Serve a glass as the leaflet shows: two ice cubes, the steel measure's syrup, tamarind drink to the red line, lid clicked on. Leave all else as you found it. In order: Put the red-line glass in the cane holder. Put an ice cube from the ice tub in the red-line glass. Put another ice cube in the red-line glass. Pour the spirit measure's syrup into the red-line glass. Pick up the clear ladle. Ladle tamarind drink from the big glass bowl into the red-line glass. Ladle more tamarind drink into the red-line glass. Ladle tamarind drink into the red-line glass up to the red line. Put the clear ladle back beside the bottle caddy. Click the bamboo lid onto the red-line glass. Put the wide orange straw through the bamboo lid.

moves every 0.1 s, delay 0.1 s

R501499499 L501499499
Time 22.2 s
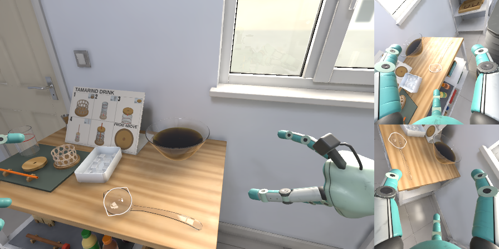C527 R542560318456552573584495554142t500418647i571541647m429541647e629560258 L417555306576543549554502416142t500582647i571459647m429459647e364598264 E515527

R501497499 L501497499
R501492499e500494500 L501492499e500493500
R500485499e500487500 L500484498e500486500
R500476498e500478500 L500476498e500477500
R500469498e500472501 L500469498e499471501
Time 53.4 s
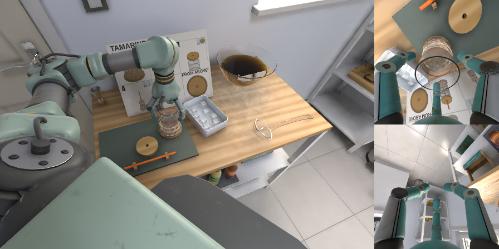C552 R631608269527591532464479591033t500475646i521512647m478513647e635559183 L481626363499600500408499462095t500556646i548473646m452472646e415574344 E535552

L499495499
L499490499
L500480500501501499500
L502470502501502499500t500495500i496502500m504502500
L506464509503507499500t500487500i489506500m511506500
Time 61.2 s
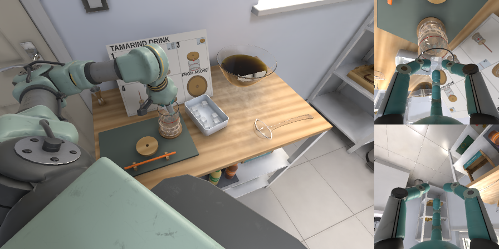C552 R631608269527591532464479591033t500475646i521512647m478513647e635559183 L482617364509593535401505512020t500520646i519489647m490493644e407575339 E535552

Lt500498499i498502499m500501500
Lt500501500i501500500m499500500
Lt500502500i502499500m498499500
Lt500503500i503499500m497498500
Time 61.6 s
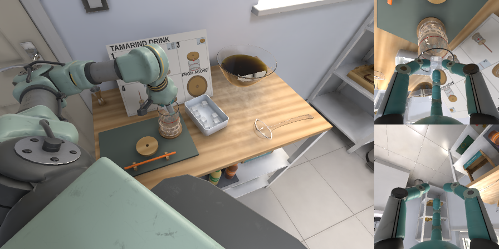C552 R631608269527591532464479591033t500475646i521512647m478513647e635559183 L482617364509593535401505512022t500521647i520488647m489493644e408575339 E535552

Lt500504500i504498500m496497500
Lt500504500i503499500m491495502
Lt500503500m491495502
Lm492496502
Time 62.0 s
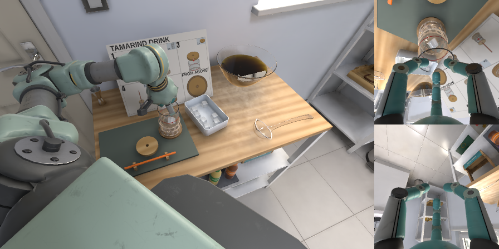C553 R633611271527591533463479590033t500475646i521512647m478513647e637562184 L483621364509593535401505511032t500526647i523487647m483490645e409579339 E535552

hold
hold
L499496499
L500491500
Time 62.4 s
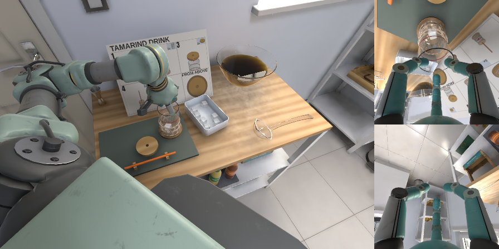C552 R631608269527591532464479591033t500475646i521512647m478513647e635559183 L482617364509593535401505512037t500527647i523487647m477487646e408575339 E535552

L504484501500501502500
L510479504499503504500
L522481507497507509500
L532487511496510513500
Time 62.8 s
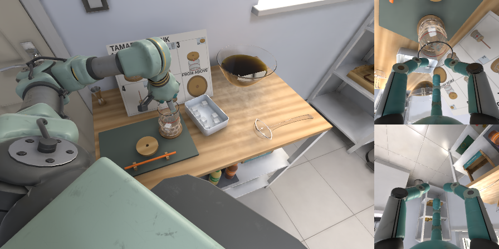C553 R633611271527591533463479590033t500475646i521512647m478513647e637562184 L485616365507594534401503513037t500527647i524487647m477487646e411577341 E535552

L540498514495513516500e566503529
L544509515495514518500
L544520513495515519500e569504521
L543527511495515519500e567500517
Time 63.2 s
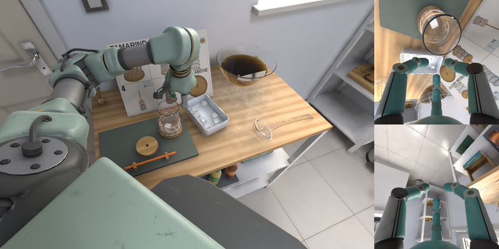C552 R631608269527591532464479591033t500475646i521512647m478513647e635559183 L495613369496596528404488527037t500527647i524487647m477487646e427574349 E535552

L540530509495515519500e565500512
R499498499 L538532507495515519500e564500508
L536533506495515519500e563503504
L533534505495514518500e561505500
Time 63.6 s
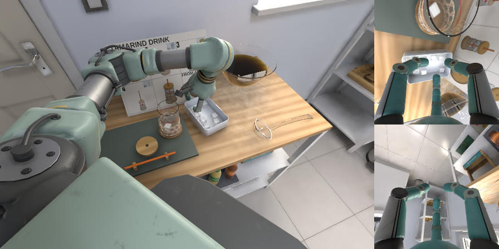C552 R631608269527591532464479591033t500475646i521512647m478513647e634559183 L507623372480595524415471543037t500527647i524487647m477487646e447574354 E535552

L527534505495512516500e553510496
L520533505497510512500e542515493
L511527504498507508500
L504520502
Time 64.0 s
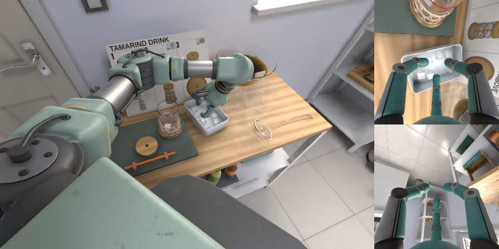C552 R631608269527591532464479591033t500475646i521512647m478513647e634559183 L515634374466591523427459555037t500527647i524487647m477487646e464576354 E535552

L500511500
L499504500
hold
hold
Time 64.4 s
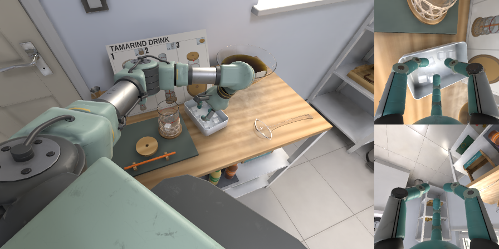C552 R631608269527591532464479591033t500475646i521512647m478513647e634559182 L516638374465591523430458557037t500527647i524487647m477487646e467579352 E535552

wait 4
L498499500
hold
hold
hold
L498501500
L498505501500501500500
L496515503499502501500
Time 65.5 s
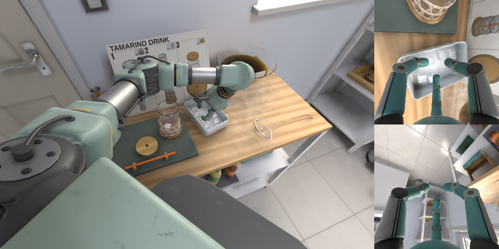C552 R631608269527591532464479591033t500475646i521512647m478513647e634559183 L516638374465591523429458557037t500527647i524487647m477487646e467579352 E535552

L495524504
L494529505
L493529504
L494522503
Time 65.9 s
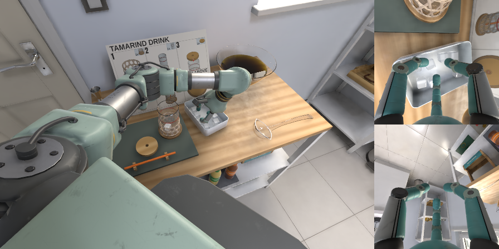C552 R631608269527591532464479591033t500475646i521512647m478513647e634559183 L515644376464591523431458559037t500527647i524487647m477487646e467584350 E535552

L495514501
L497507500
hold
hold
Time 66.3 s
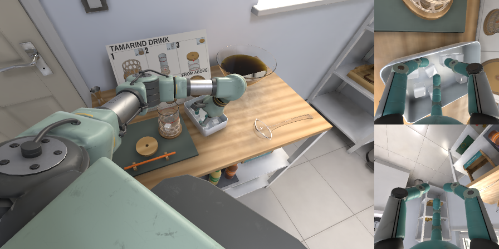C552 R631608269527591532464479591033t500475646i521512647m478513647e634559183 L514650377464591523431458559037t500527647i523487647m477487646e466588349 E535552

Lt500496500i496502500m503502500
Lt500495500i495502500
Lt500495500i495503500m504502500
Lt500494500i495503500m504502501
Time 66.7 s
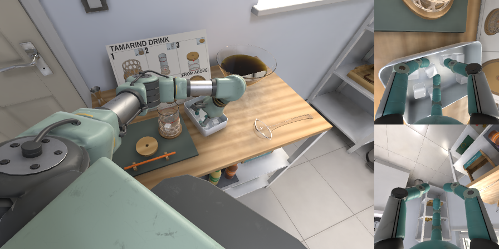C552 R631608269527591532464479591033t500475646i521512647m478513647e634559183 L514651377464591523431458559032t500524647i521488647m479488646e466588349 E535552

Li499501500m501501501
Lt500497498i495502498m504502498
Lt500495497i491504496m508504496
Lt500495497i491504496m508504496
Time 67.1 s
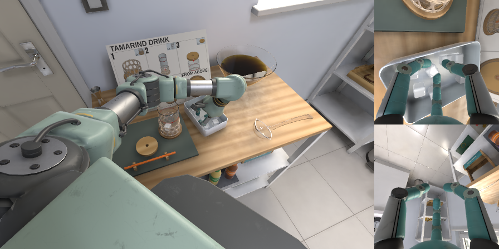C552 R631608269527591532464478591033t500475646i521512647m478513647e634559183 L514650377464590523431458559027t500520647i519490647m480489647e467588349 E535552

hold
hold
Li493502497
hold
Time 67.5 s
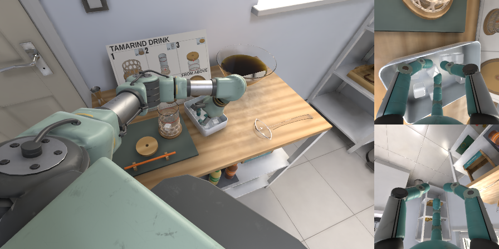C552 R631608269527591532464479591033t500475646i521512647m478513647e634559183 L514650377464590523431458559022t500517644i517492646m481492646e467588349 E535552

hold
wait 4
L499497499
L500491498
L501480497500500499500
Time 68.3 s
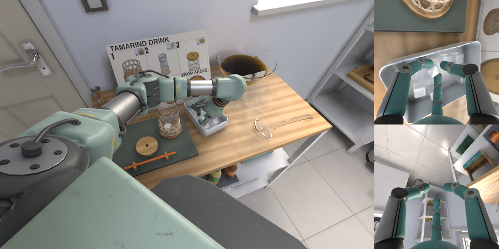C552 R631608269527591532464479591033t500475646i521512647m478513647e634559183 L514650377464590523431458559021t500516644i517493646m481492646e467588349 E535552

L500467495500500498500
L494456493501499495500
L485449489502499491500
L472446487503498487500e450471511
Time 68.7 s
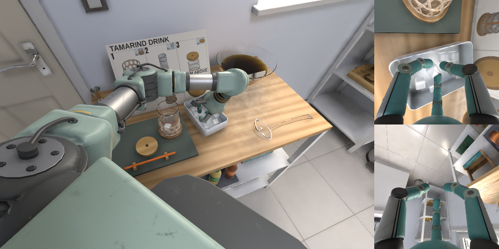C552 R631608269527591532464479591033t500475646i521512647m478513647e634559182 L514643375466591523430459559021t500516644i517493646m481492646e465583351 E535552

L461445485504497483500e434472507
L453445485505496481500e424476500
L449446485505496480500
L446451484505497480500
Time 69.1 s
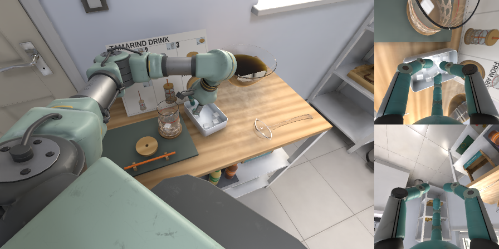C552 R631608269527591532464478591033t500475646i521512647m478513647e634559182 L505626372481594527423468555021t500516644i517493646m481492646e446573354 E535552

L443458484505497481500
L441471485504497483500
L443484487504498485500
L455500489503499489500
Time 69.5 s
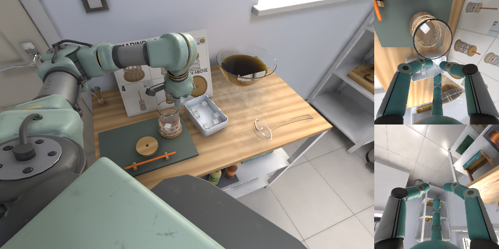C552 R631608269527591532464479591033t500475646i521512647m478513647e634559183 L489613367500595532416483551021t500516644i517493646m481492646e420567348 E535552

L470511493
L485515496501500497500
L494514498
hold
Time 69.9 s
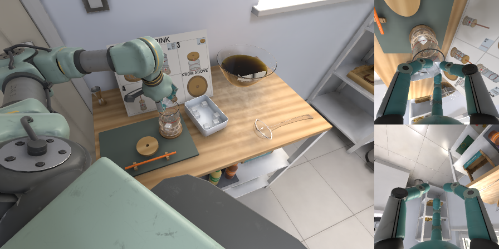C553 R633611271527591533463479590033t500475646i521512647m478513647e638562185 L479618365508593535414489549021t500516644i518493646m481492646e405568339 E535552

L499504499
hold
hold
hold
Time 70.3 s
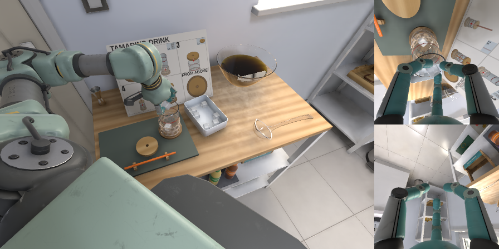C552 R631608269527591532464479591033t500475646i521512647m478513647e634559183 L477617364509593535414490550021t500516644i518493646m481492646e402565338 E535552

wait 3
L500499499
hold
hold
L500499499t500501501i494500498m506501498
Lt500505502i499498499m502498499
Lt500510502i504495500m498496500
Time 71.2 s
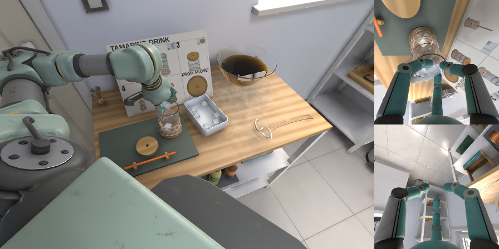C553 R633611271527591533463479590033t500475646i521512647m478513647e637562184 L479620365509593535413490549021t500516644i518493646m481492646e404569338 E535552

Lt500510502i505494501m496495501
Li505495501m496496501
hold
L500496499m499499500
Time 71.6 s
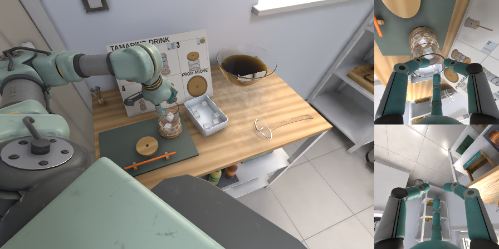C553 R633611271527591533463479590033t500475646i521512647m478513647e637562184 L479620365508593535413490549035t500526647i522487646m478487647e404569338 E535552

L499493499
L495487500t500508500i507496500m493496500
L488480503500499500500t500511500i509495500m491494500
L475476509499498500500
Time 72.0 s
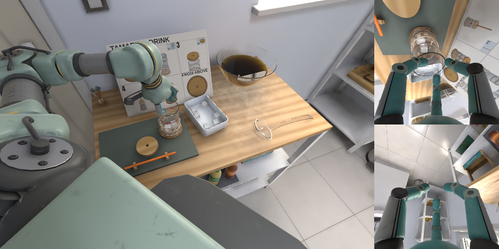C553 R633611271527591533463479590033t500475646i521512647m478513647e637562184 L479619365509593535413490549041t500528647i525486647m475486647e404569338 E535552

L460477515498497501500
L446483521497497501500m498499500
L437491524497496501500
L433499527498496501500
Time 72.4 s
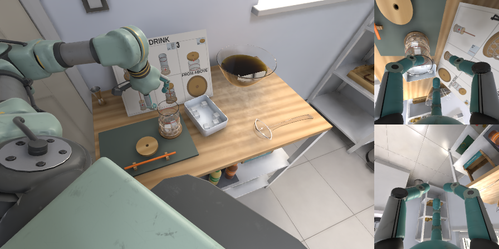C552 R631608269527591532464479591033t500475646i521512647m478513647e634559183 L467609368507594533413490548059t500538647i532481647m468481647e395558333 E535552

L432507527498496502500
L432513527498496502500
L432516526498496502500
L432517525499496501500
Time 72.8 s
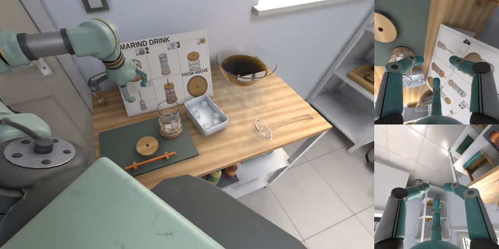C553 R633611271527591533463479590033t500475646i521512647m478513647e638562185 L448614377504595530411490544059t500538647i533481647m467481647e386552322 E535552

L432516525499496501500
L432516526499496502500
L433515528499496502500
L435516531499496502500
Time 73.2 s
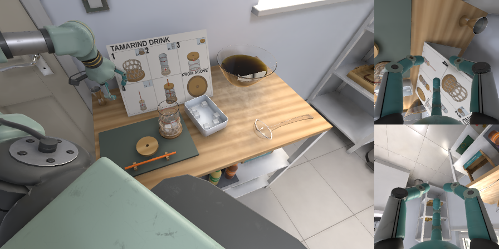C553 R633611271527591533463479590033t500475646i521512647m478513647e637562185 L426620385502596529409490540059t500538647i533481647m467481647e382546315 E535552

L438518535498496502500
L445520536498496502500
L453524534498496503500
L465523527
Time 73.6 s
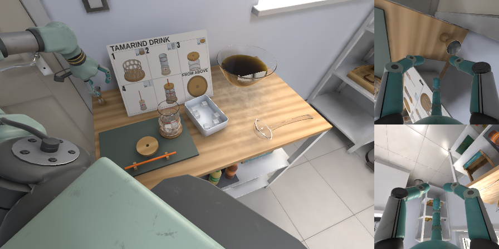C553 R633611271527591533463479590033t500475646i521512647m478513647e638562185 L407625396499596527407489536059t500538647i533481647m467481647e383548317 E535552

L478519518
L489512509
L496506503
hold
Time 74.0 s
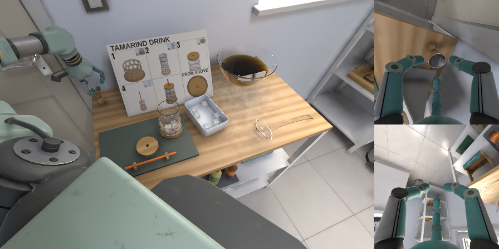C553 R633611271527591532463479590033t500475646i521512647m478513647e638562184 L397632403497597525407488534059t500538647i533481647m467481647e387554322 E535552

hold
hold
hold
L500500499
L500504499
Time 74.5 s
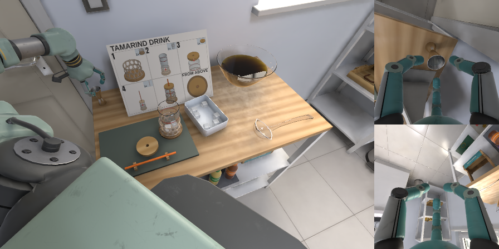C553 R633611271527591532463479590033t500475646i521512647m478513647e638562184 L397633403496597526407487534059t500538647i533481647m467481647e387555322 E535552

L500511500
L500518501
L499523502
L499524502
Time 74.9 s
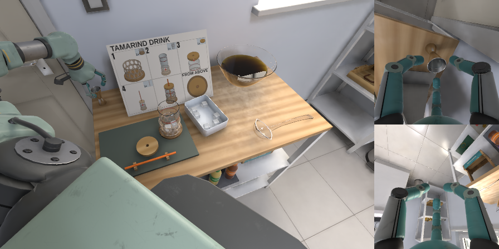C553 R633611271527591533463479590033t500475646i521512647m478513647e638562185 L397637404496597526407487534059t500538647i533481647m467481647e388556323 E535552

L499520501
L499513500
L500507499
hold
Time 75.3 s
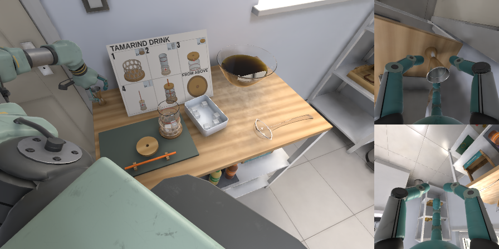C553 R633611271527591532463479590033t500475646i521512647m478513647e638562184 L396644405496597526407487534059t500538647i533481647m467481647e389559325 E535552

hold
Lt500495500i496502500m504503500
L500498499500499500500
Lt500495500i496502500m505503500
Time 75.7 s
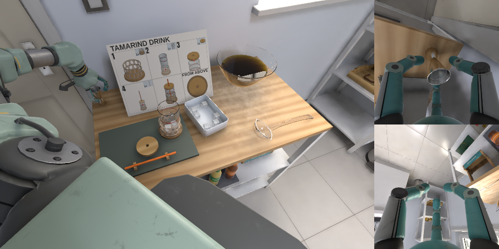C553 R633611271527591532463479590033t500475646i521512647m478513647e638562184 L396644405496597526407487534055t500535647i531482647m469482647e390560325 E535552

Lt500495500i496503500m505503500
Lt500495500i496503500m505503500
Lt500495500i496503500m505503500
Lt500495500i495502500m505503500
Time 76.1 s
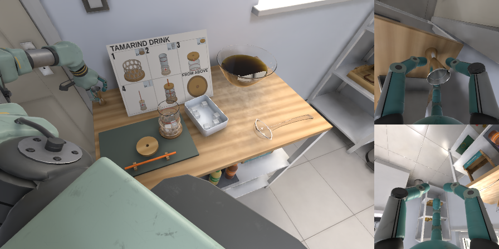C553 R633611271527591532463479590033t500475646i521512647m478513647e638562184 L396644405496597525407487533043t500529647i526485647m475486647e390560325 E535552

Lt500495500i495502500m505503500
Lt500495500i495502500m505503500
Lt500495500i496503500m505503500
Lt500495500i496503500m505503500
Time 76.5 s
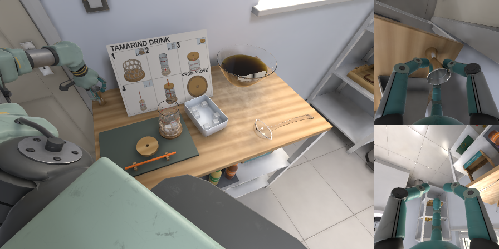C553 R633611271527591532463479590033t500475646i521512647m478513647e638562184 L396644405496597525407487533030t500523647i521488647m480489647e390560325 E535552

Lt500499500i499501500m501501500
Lt500497498i495503498m505503497
Lt500493497i491505496m509505495
Lt500491496i488507494m512506494
hold
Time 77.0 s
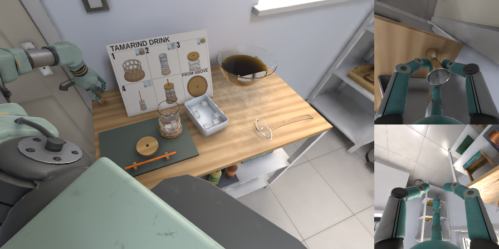C553 R633611271527591532463479590033t500475646i521512647m478513647e638562184 L396644405496597525407487533027t500521646i520489647m482490646e390560325 E535552

Lt500491497m511506495
hold
hold
hold
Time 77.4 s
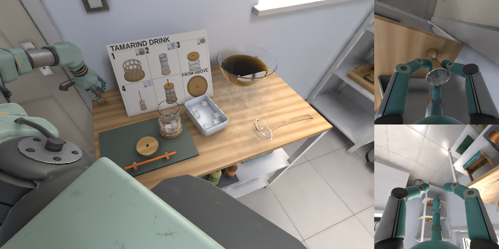C553 R633611271527591532463479590033t500475646i521512647m478513647e638562184 L396644405496597525407487533025t500520646i519489646m483490646e390560325 E535552

hold
L501497498
hold
hold
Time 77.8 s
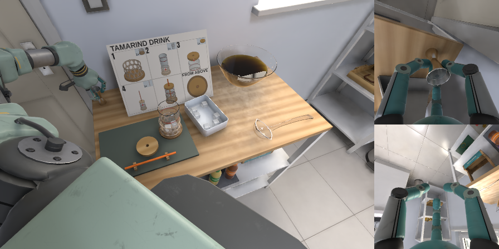C553 R633611271527591532463479590033t500475646i521512647m478513647e638562184 L396644405496597525407487533025t500520647i519489646m483490646e390560325 E535552

hold
hold
hold
hold
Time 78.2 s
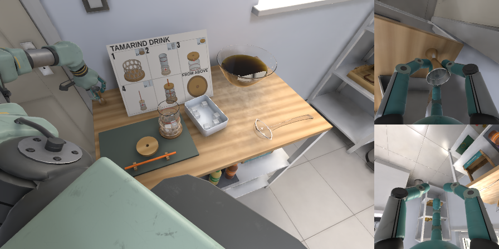C553 R633611271527591532463479590033t500475646i521512647m478513647e638562184 L397644405496597525407487533025t500520647i519489646m483490646e390560325 E535552

hold
hold
L500496499
L501493498500501500500
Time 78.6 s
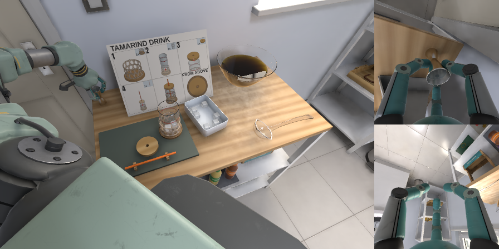C553 R633611271527591532463479590033t500475646i521512647m478513647e638562184 L397644405496597525407487533025t500520647i519489646m483490646e390560325 E535552

L503486496501503500500
L506480493501505500500
L512474488501510500500
L518470483501514500500
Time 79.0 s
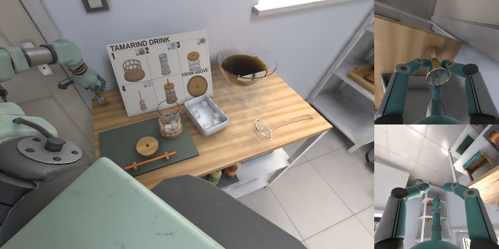C553 R633611271527591532463479590033t500475646i521512647m478513647e638562184 L397641404497596526407487535025t500520647i519489646m483490646e389558324 E535552

L525469478502519500500
L530469474502522501500e487480483
L533470473502524501500e488482482
L535472473502525501500e490486484
